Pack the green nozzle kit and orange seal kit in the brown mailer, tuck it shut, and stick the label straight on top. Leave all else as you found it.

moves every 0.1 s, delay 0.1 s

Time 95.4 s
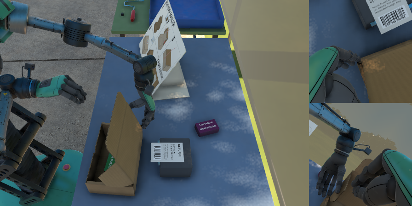C549 R441661394573569500569427500000t514539624i521548625m504549625r488551622l473553610e394647309 L480692393434570472427431500096t516506623i521396625m504395625r487395622l472397603e427643460

hold
hold
hold
hold
hold
hold
hold
hold
hold
Ri500502500
Rt500503499
hold
hold
hold
hold
hold
hold
hold
hold
hold
hold
hold
hold
Lt502499500
hold
hold
Lt501500500
hold
hold
hold
hold
hold
hold
hold
hold
hold
Lt500499500
hold
hold
hold
hold
hold
hold
hold
hold
hold
Rt501504499
hold
hold
hold
hold
hold
hold
hold
hold
hold
hold
hold
hold
hold
hold
hold
Rt500503499
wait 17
Rt501504499
hold
Ri500501500
hold
hold
hold
hold
hold
hold
Rt500503499 Lt501500500
Ri501502500
hold
hold
Ri500502500
hold
hold
hold
hold
hold
hold
hold
hold
hold
hold
hold
hold
hold
hold
Lt501500500
Lt500501500
Lt500501500
Lt501500500
Lt500499500
hold
hold
hold
hold
Lt501500500
hold
hold
hold
hold
R504506490i500503501m500501500r500501500 L501499501500499500500
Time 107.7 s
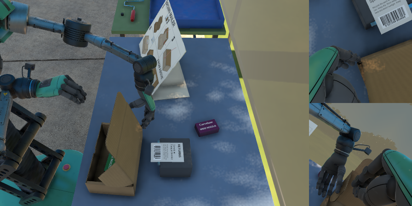C549 R441661394573569500569427500000t514539624i521548625m504549625r488551622l473553610e394647309 L480692393434570472427431500095t515506623i521396625m504395625r487395622l472397603e427643460

R509514479501501501500t500495500i501511502m499508501r499508501l498507501 L503498502500496499500
R514523467504501504500t500482501i502523503m499519502r499520501l498517501e478495467 L505497504500492497500
R518528461508500507500t500474501i501526501m500529502r500522501l500525500e471492461 L504496505499490496500
R518531456511499509500t500478500i500526499m500522500r500521499l501520499e463489457 L503495507499487495500t501501500
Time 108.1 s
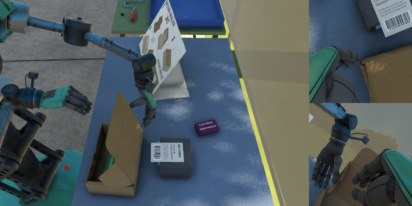C549 R446669383570572503572431496026t514525625i523566629m504566627r487568623l471568611e386645297 L482691394439572466425434493095t515506623i521396625m504395625r487395622l472397603e426644463

R515532454514498511500i499515497m500512498e457488458 L502494508499485495500t500502501
R508529451516497512500t501496499m500504498l501506499e451484459 L500493508499485495500t500503501
R502527448517497513500e447480462 L498494508499485495500t500503500
R496522446518497513500t501500500i500500499e444477467 L496494507499486495500t500502500
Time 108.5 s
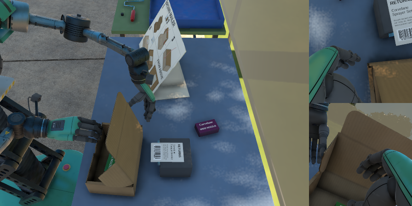C549 R450681364557579521582445486051t514513624i522580626m504579625r487580622l473581609e367639281 L483689397453575454424439478096t515509624i521396625m504395625r487395622l472397603e423646472

R492520445518496513500e443475473 L495495507499488496500e494500519
R491518445519495513500t500501500i499499499e446475480 L495497505499491497500
R493518444519495513500i499499500 L496498504500494498500
R500519445519495514500 L497499501500497500500
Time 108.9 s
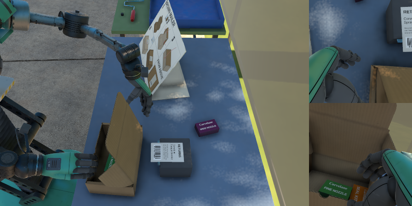C549 R446690340538579548592468479050t515514624i521579625m504579625r487580622l473582609e346630272 L482687399464577447424443468096t515510624i521396625m504395625r487395622l472397603e421646478

R508522446520494514500
R522523453521494513500
R533525462520494511500 L501500500500500500500
R541524479518494510500
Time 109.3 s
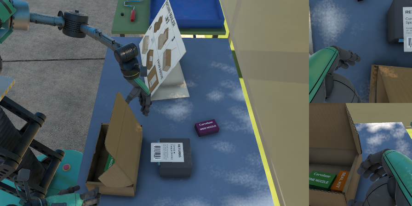C549 R453698324522569569597488480050t515514624i521579625m504579625r487580622l473582609e349628273 L481687399464577447425442468096t515510624i521396625m504395625r487395622l472397603e421646479

R540524494516494509500
R529516510511496506500
R515509519505498503500 L500500501
R505502522 L499499505
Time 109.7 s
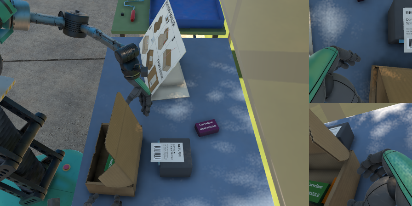C549 R464705327511557581599500486050t515514624i521579625m504579625r487580622l473582609e366633279 L482687399464577447425442468096t515510624i521396625m504395625r487395622l472397603e421646479

R502500521500500500500 L499499511
R502499524 L499500520500499500500
R503500530500499500500t501500501 L500500527
R504500534500498500500 L501500534500498500500
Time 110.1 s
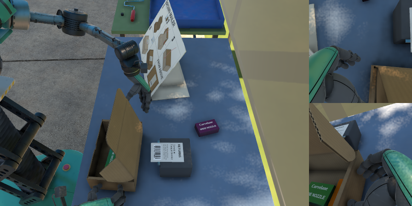C549 R466705336511557581599500486050t514514624i521579625m504579625r487580622l473582609e369634280 L482687406465577447425443467096t515510624i521396625m504395625r487395622l472397603e419646484

R504500535500498500500 L501500536
R505499536i501501500 L500500536500498500500
R504499535500499500500 L499499536
R504499535500498500500 L500499536500498500500
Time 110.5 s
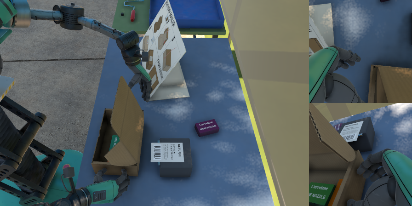C549 R467705350509557582599500489050t515514625i521580625m504579625r487580622l473582609e374636283 L482687420466577446426443465096t515510624i521396625m504395625r487395622l472397603e414645493

R505500535 L500500536
R505500534499498500500 L500500534500498500500
R504500531 L500499531
R503499525500499500500i500499500 L500499525
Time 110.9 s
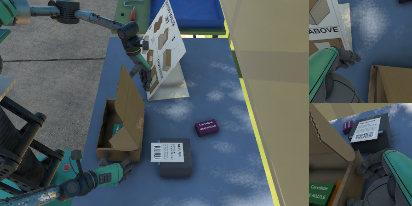C549 R469705364507558581600500491050t515514625i521580625m504579625r487580622l473582609e379638288 L482687434468577445427443464096t515510624i521396625m504395625r487395622l472397603e408643500

R502499517 L500500520501499501500
R501498499 L500500511
R499496483500501499500t500503499i500497500m500497500r501497500l500497500
R496491479500507499500t500509499i500492500m500492500r501492500l500492500
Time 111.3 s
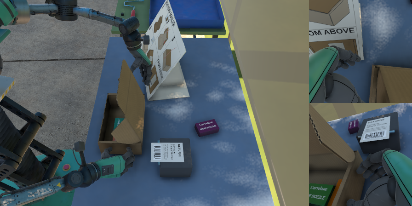C549 R470705365507557582600500491049t515514625i521579625m504579625r487579622l473581609e380638288 L482687440467577445427442463096t515510624i521396625m504395625r487395622l472397603e407642502

R491484487500515499500t500501500i500499500m500499500r500494500l500494500
R484474494500523499500t501513498i499494499m500497499r500495500l500495500e460517482
R480465496500527499500t500500501i500498500m500498500 Le500497502
R481460499501529498500t500503500i500496500m500496500r500496500l499496500
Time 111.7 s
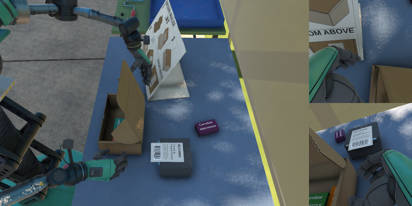C549 R465695361530557576593499464034t516524624i521572625m504574625r488572622l473574609e366643282 L482687439467577445427442463096t515510624i521396625m504395625r487395622l472397603e407642502

R485460504501530498500t499501501i500497501m500496501
R492461509502530498500i500496500m500496500l500497500
R497462513503529498500t501512497i500495499
R502467514504527498500t500501500i500498500m500498500
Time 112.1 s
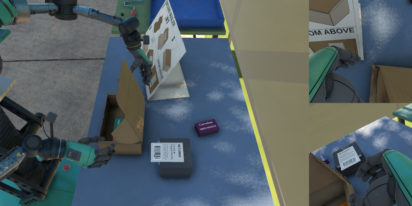C549 R462679362560554559571498430027t515526624i521568625m504569625r487569622l473571609e365649284 L482687439467577445427443462096t515510624i521396625m504395625r487395622l472397603e407641503

R504473513504524498500e531517528
R504482510503518498500
R503491506502511499500
R502497503501505500500
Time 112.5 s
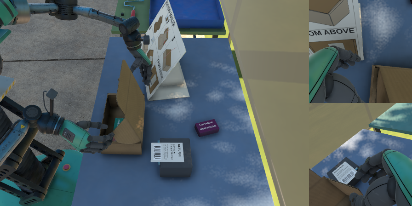C549 R464671365575550543549500413028t515525624i521568626m504569625r487569622l473571609e374654293 L483687440467577445427442463096t515510624i521396625m504395625r487395622l472397603e407641502

hold
hold
hold
R499497502496499502500t500497500i500503500m500502500r500502500l500503500
R497493506492498504500t500492500i500509500m500508500r500508500l500508500
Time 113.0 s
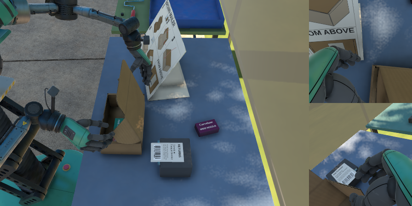C549 R464671366575551542549500413028t515525624i521568626m504569625r487569622l473571609e376655294 L482687439467577445427442463096t515510624i521396625m504395625r487395622l472397603e407641502

R494487513486496507500t500487500i500514500m500513500r500512500l500514500
R492484521482493510500t500483500i500517500m500516500r500513500l500516500
R493486529479490512500t500482500i500517500m500517500r500516500l500514499e532485521
R495494533477489514500t500482500i500516500m500518500r500518500l500512497e535484527 Lt501501500
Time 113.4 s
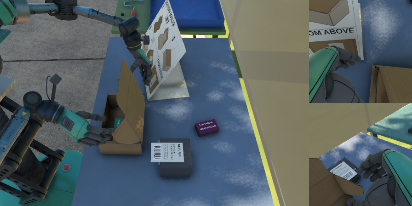C549 R461666371566566535556489418058t515511625i521584626m504583625r487582622l473588609e385651299 L482687439467577445427443462096t515510624i521396625m504395625r487395622l472397603e407641502

R500507534476488514500i500511500l500509496e533487532
R505520533477487514500e527491533
R510532530478486514500e522494532
R513540526478486514500r500501500e518496531
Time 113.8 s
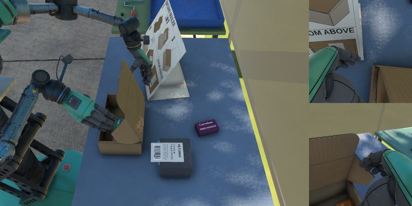C549 R461672384545587520572477434087t515495625i521598626m504598625r487598622l473595607e396647312 L482687439467577445427443462096t515511623i521396625m504395625r487395622l472397603e407641502

R514547520478485514500e514498529
R515548515479485514500e511498527 Lt500499500
R515546508479485513500e509498523
R513542502480484513500e507498520
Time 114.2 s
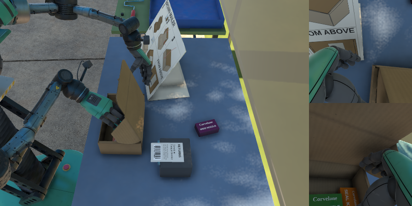C549 R466690391524597498588477458088t515495625i521598626m504598625r487599622l473595607e402646324 L482687439467577445427442462096t515511623i521396625m504395625r487395622l472397603e407641502

R509535495480483514500e506497514
R506527491481483514500e505495510 L500499500
R503520489483484513500e504495506
R502514489486486511500e503494504
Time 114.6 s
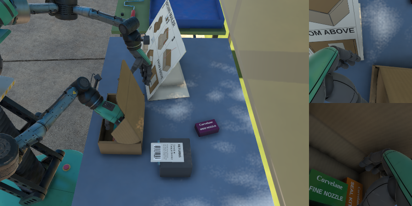C549 R469704389508596475598488484088t515495625i521598626m504598625r487599622l473595607e404644329 L482687439467577445427442462096t515510623i521396625m504395625r487395622l472397603e407641502

R501510493490490508500
R501508497494493506500
R500505499497496503500
R500502499 Lt500501500
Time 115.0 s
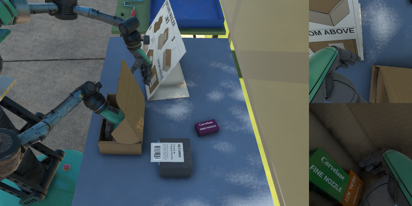C549 R469708386501593463600498498088t515495625i521598626m504598625r487599622l473595607e404643330 L482687440467577445427442462096t515510623i521396625m504395625r487395622l472397603e407641502

hold
hold
hold
R500505500 Lt501500500
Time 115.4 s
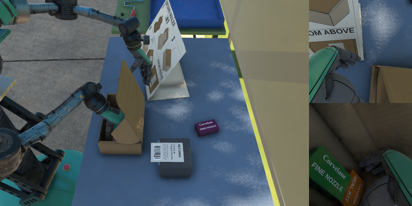C549 R469708386501593463600498499088t515495625i521598626m504598625r487599622l473595607e404643330 L482687440467577445427442463096t515511624i521396625m504395625r487395622l472397603e407641502

R501510500
R501513500
R501511500t500502500i500499500m500498500r500498500l499496502
R500510501t500508500i500493500m500492500r500492500l499491502
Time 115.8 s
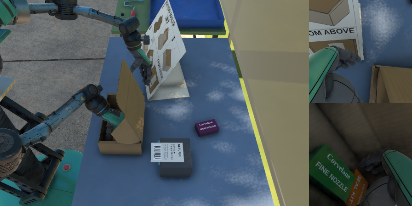C549 R470712385501593462600498499088t515495625i521598626m504598625r487599622l473595607e404645331 L482687440467577445427442463096t515511623i521396625m504395625r487395622l472397603e407641502

R500509501t500511500i500489500m500488500r500489500l499487502
R499506500t500510500i500490500m500488500r500489500l500495501
Rt500510500i500490500m500488500r500488500
Rt500499500i500501500m500500499r500496500
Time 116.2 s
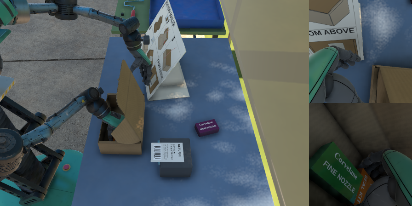C549 R470715386502593463600498499068t515505625i521588626m504587626r487587622l473584610e403646332 L482687440467577445427442463096t515511623i521396625m504395625r487395622l472397603e407641502

Rt500504500i500501500m500501500
Rt500510500i500499500m500501499
Rt500513500i500497500m500498500
Rt500510500i500496500m500496500
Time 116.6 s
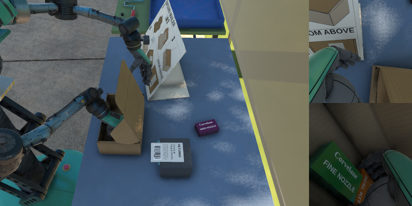C549 R470715386502593463600498499067t515506625i521588626m504588625r487585622l473586610e403646332 L482687440467577445427442462096t515511623i521396625m504395625r487395622l472397603e407641502

R500500503t500511500i500493500m500494500l500498500
R501499509
R500499514
R500499515
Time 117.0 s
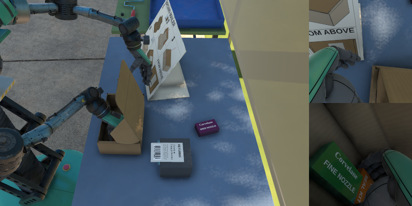C549 R470715389501593463600498499066t515507625i521588626m504587625r487586622l473584610e404647335 L482687439467577445427442463096t515511623i521396625m504395625r487395622l472397603e407641502

R500500512t500506500i500497500m500498500r500499500
Rt500501500i500501500m500501500r500501500
Rt500499500l500501500
Rt500498500i500502500m500502500r500502500l500503500
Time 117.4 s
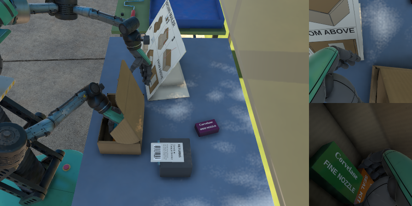C549 R470715392501593463600498499068t515506625i521589626m504588626r487586622l473584610e404647338 L482687440467577445427442462096t515510624i521396625m504395625r487395622l472397603e407641502

Rt500498500i500502500m500502500r500503500l501501500
Rt500497500i500503500m500503500r500504500l501501500
Rt500492500i500508500m500508500r500510500l499511497
Rl499512496
R500499500i500504500
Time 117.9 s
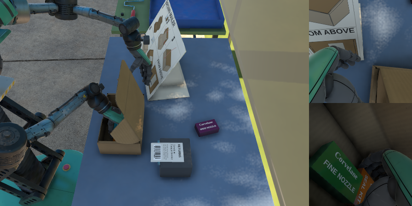C549 R470715392501593463600498499080t515500625i521595626m504594626r487594622l473592608e404647338 L482687440467577445427442463096t515510624i521396625m504395625r487395622l472397603e407641502

hold
R500494500l499503499
R499484500
R499476500502501499500t500505500i500496500m500495500r500495500l499494502e504488493
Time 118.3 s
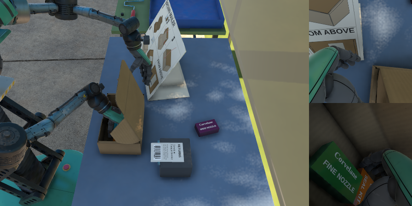C549 R470714392501593463600498499086t515496625i521597626m504597626r487597622l473596607e404646337 L483687440467577445427442463096t515510624i521396625m504395625r487395622l472397603e407641502

R498475500504504497500t500510500i500490500m500489500r500489500l500489503
R497475500509507494500t500511500i500489500m500488500r500489500l500491503
R494473499514511491500t500510500i500490500m500488500r500489500l500491501
R491469497519514489500t500510500i500489500m500488500r500488500l500489500
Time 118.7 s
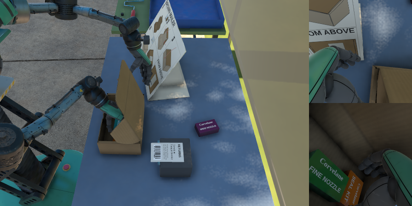C549 R469703392505595471599492492065t515506625i521587626m504586626r487587622l472587609e404643331 L483687440467577445427442463096t515510624i521396625m504395625r487395622l472397603e407641502

R485465494521515488500t500510500i500489500m500488500r500488500l500489500
R481463490521515487500t500509500i501489500m500488500r500488500l500490500e490501466
R478463486521515487500t500509500m500494500r500495500l500496500e487501465
R477465481521515488500t500509500i500494500m500495500r500495500l500496500e483503464
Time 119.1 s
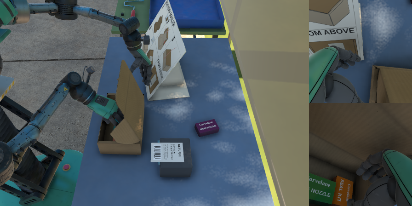C549 R463689390520598496593480468040t515517625i521574626m504572626r487572622l473574610e400644317 L482687440467577445427442463096t515510624i521396625m504395625r487395622l472397603e407641502

R477466477522515488500t500502499i500497499m500498499e479506464
R480471474522515488500t500506499i500493499m500496499e476507465
R485476472522514488500t500501500i500499500m500499500e474508467
R491481471522514487500t500505499i500498500m500499500e472507469
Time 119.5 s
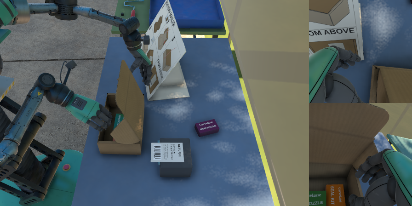C549 R456676382539590520580478444029t515524624i521567625m504568625r487569622l473571610e391646303 L482687440467577445427442463096t515510624i521396625m504395625r487395622l472397603e407641503

R497487471522514487500t500501500i500501500m500501500
R505492472522514488500
R513499473522514488500
R517503477521514488500
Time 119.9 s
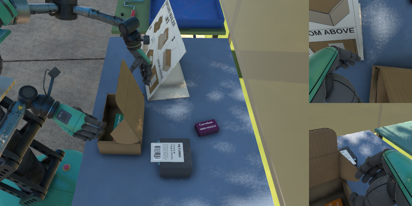C549 R457671370561570537561487422027t515526624i521568625m504568625r487569622l473571610e379650294 L482687440467577445427442463096t515510624i521396625m504395625r487395622l472397603e407641503

R518506483519512489500e486510496
R514506489516509492500
R508504495511506494500
R503502498506504496500
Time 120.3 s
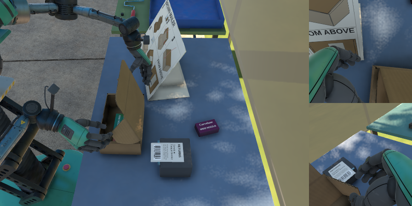C549 R463672365574553542550498414027t515526624i521568625m504568625r487569622l473571610e375654293 L483687439467577445427442463096t515510624i521396625m504395625r487395622l472397603e407641503

hold
hold
hold
R505503503
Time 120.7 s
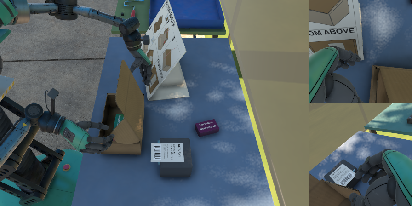C549 R464672364576550541548499412027t515526624i521568625m504568625r487569622l473571610e374655293 L482687439467577445427442463096t515510624i521396625m504395625r487395622l472397603e407641502

R510507506 Lt500500499
R515510509
R516511509t500502500i500499500m500498500r500496500l500497500
R514510508t500504500i500496500m500496500r500494500l500495500 Lt500501500
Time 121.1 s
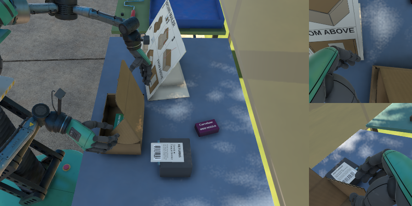C549 R470676368576550541548499412026t515526624i521567625m504568625r487567622l473570610e378657297 L483687439467577445427442462096t515510623i521396625m504395625r487395622l472397603e407641502

R510507506501500500500l500495500
R506504503t500504500i500496500m500496500l500496500 Lt500500501
R502501500t500502500i499500500m501500500e503497501
Rt501509498i500496499m500498500
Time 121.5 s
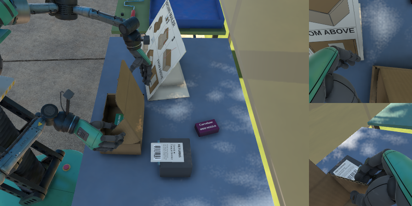C549 R472678369576550542548500412018t515530624i521564625m504564625r487563622l473565610e379658299 L483687439467577445427442462096t514511623i521396625m504395625r487395622l472397603e407641502

Rt500502500i500496500m500496500r500497500l500497500
Rt500502500i500497500r500494500l500494500
Rt499500501i500498501m500496500
Rt499502500i500497500m500496500r500494500l500494500
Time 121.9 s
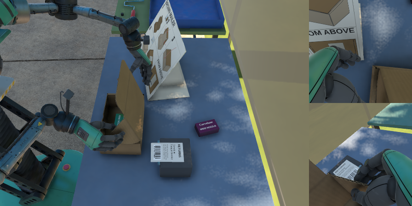C549 R472678369576550542548500412011t515534624i521560625m504560625r487558622l473560610e379657299 L482687440467577445427442462096t514510624i521396625m504395625r487395622l472397603e407641502

Rt500503500i500496500m500496500r500494500l500494500
Rt500503500i500495500m500495500r500494500l500494500
Rt500503500i500496500m500495500r500497499 Lt501500500
Rt500498500i500495500m500495500r501500499
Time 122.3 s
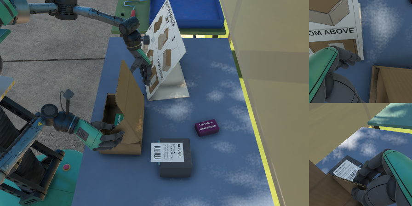C549 R472678369576550542548500412003t515536624i521555625m504554625r487554622l473553610e379657299 L482687440467577445427442463096t514510624i521396625m504395625r487395622l472397603e407641502

Ri500495500m500496500
Rt501510497i500496498m500499499r501498499l500498500
Rt502520493i499493496m501497497 Lt501500500
Rt503526490i499491495m501495497r500497499
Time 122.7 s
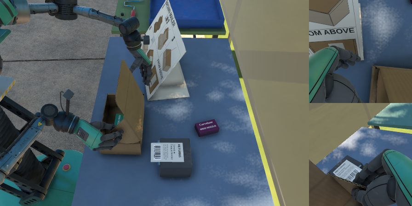C549 R472678369576550542548500412000t515537624i521551624m504553625r488554621l473552610e379657299 L482687439467577445427442463096t515510624i521396625m504395625r487395622l472397603e407641502

Ri499490495m501493496
Rt503522491r500496498
Ri499489495
hold
